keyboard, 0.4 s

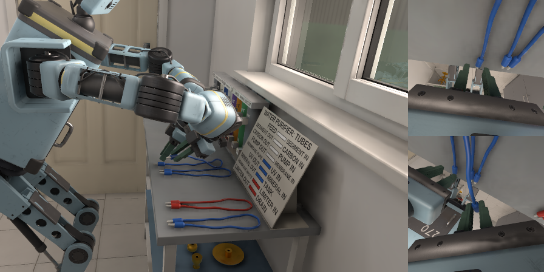R -53 434 974, -71 69 14, 44 59 -68, 13. L -103 483 1079, -50 86 -1, 5 2 -100, 28. Base. Camera 524, 3 35 94, 100 -8 0

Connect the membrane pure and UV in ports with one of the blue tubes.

R> x13 L> a1 f24 s4 k1
